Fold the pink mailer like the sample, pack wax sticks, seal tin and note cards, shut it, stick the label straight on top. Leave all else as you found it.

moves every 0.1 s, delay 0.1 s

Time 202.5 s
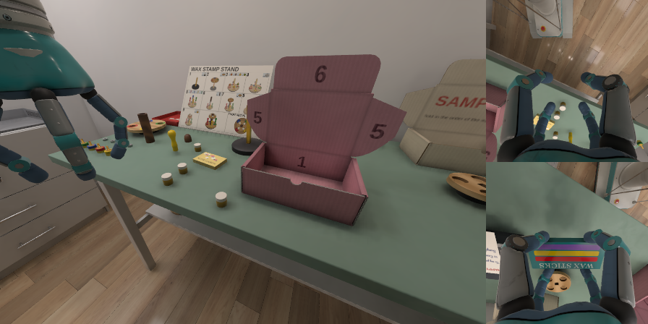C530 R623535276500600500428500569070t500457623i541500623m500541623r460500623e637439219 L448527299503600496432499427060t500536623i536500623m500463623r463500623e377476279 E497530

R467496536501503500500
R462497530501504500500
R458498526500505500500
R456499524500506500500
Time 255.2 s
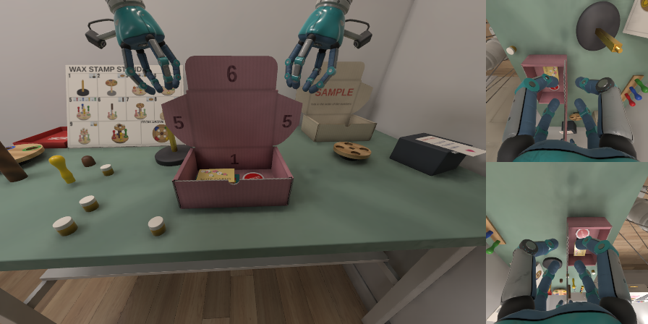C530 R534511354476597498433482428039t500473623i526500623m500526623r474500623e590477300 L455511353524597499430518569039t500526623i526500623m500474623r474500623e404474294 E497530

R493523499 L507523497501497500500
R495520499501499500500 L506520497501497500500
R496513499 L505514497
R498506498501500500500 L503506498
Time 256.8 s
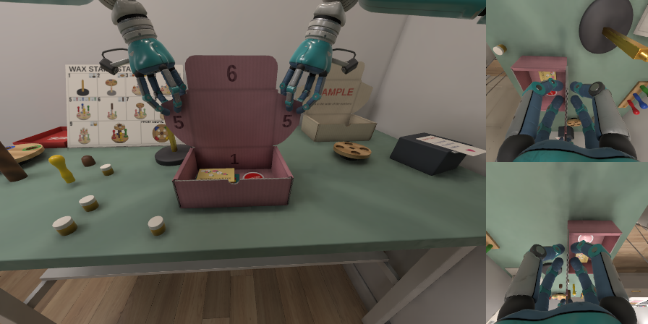C530 R531522354476597500433483428016t500487623i516500623m500516623r483500623e590483300 L459522352524597501427517567018t500515623i517500623m500483623r483500623e403479294 E497530

Rt500506500i494500500m500494500r505500500 Lt500495500i495500500m500505500r506500500
Rt500506500i494500500m500494500r505500500 Lt500495500i494500500m500505500r506500500
Rt500503500i494500500m500494500r505500500 Lt500495500i494500500m500506500r506500500
Rt500500499i499500499m500499499r506500500 Lt500499500i494500500m500506500r506500500
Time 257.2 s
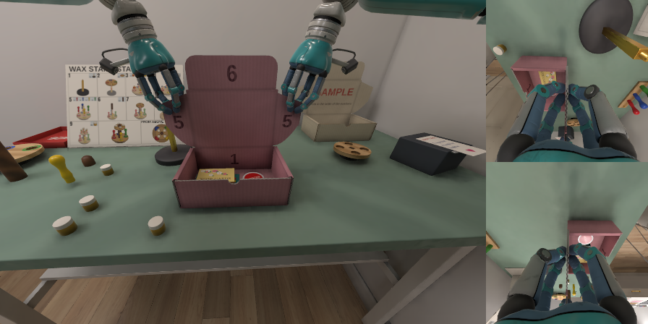C530 R531522354476597500433483428005t500492624i511500624m500511624r489500623e590484300 L459522352524597501427517567008t500509624i511500624m500488624r490500624e403479294 E497530

Rr506500500 Lt500500499i499500499m500501499r505500499
Rt500504498i495500498m500495498r502500499 Lt500486491i481500487m500519487r519500487
Rt500517491i477500487m500477487r518500487 Lt500474481i466500471m500533471r533500470
Rt500527481i463500470m500463470r532500471 Lt500468473i460500457m500540458r539500456
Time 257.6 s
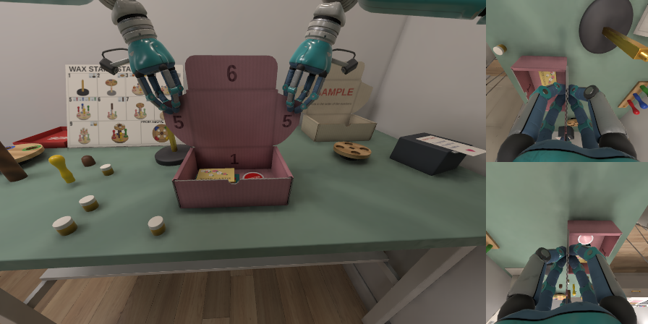C530 R531522354476597500433483428005t500492624i511500624m500510624r491500624e590484300 L459522352524597501427517567003t500508623i508500623m500491623r493500623e403479293 E497530

R500498499t500532472i458500456m500458455r539500457 Lt500470474i461500459m500539460r538500458
Ri460500457m500459457r538500459
Ri460500458
hold
hold
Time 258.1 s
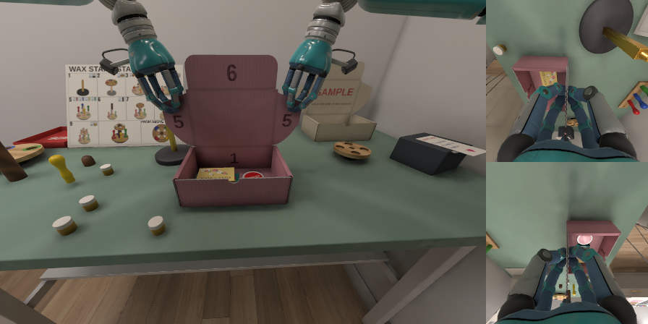C530 R531522354476597500433483428000t500494623i508500623m500507623r493500622e590484300 L459522352524597501427517567001t500506622i508500622m500492622r494500623e403479294 E497530

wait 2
R500498497500505500500 L500499497501494500500
R500498496500511500500 L501499495501488501500
R500498494500515500500e509499497 L501499493501484501500
R500498493501517500500 L502499492501482500500
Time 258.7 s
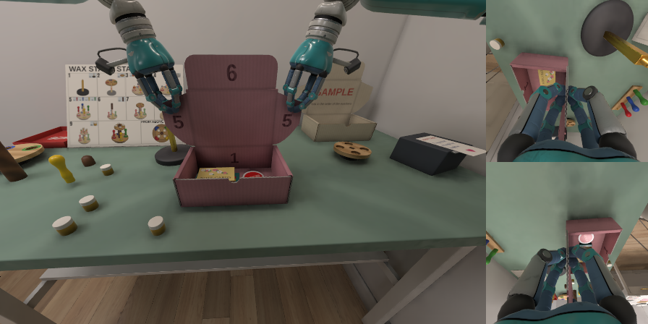C530 R531522353476597501428483433000t500494623i508500623m500508623r493500622e591484299 L459522351524597504422517560001t500506622i508500622m500492622r494500623e401479293 E497530

R499498493501518500500 L502499492500481500500
R498498493500518500500 L502499492500481501500
R498497493500518501500 L503499493500481501500
R498498493500519501500 L504499493500481500500
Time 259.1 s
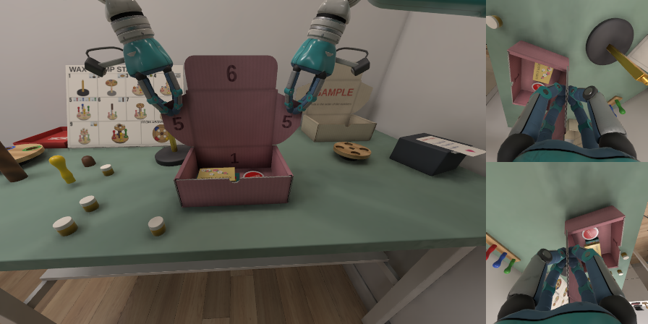C530 R530523351477597509411483457000t500494623i507500623m500508623r493500622e594484298 L459522348521597512407516533001t500506622i507500622m500492622r494500623e397480291 E497530

R497498493500519500500 L504498493500481500500
R496498493500518500500 L504498493500481501500
R496498493500518500500 L505499494500481501500
R496498493499519500500 L506499494499481500500
